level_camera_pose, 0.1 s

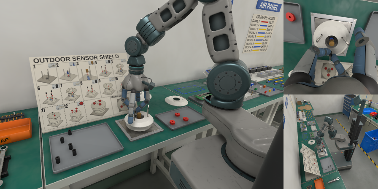R -13 340 635, 0 100 0, -99 0 13, 6, tips 0 -13 156, 98 0 156, 0 12 157, -98 0 155. Base. Camera 411, 2 40 92, 100 -5 0
R497585409500600500401500513006t500500500i500500500m500500500r500500500 B500500500

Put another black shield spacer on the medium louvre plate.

R497585409500600500401500513008t500498500i501500500m500502500
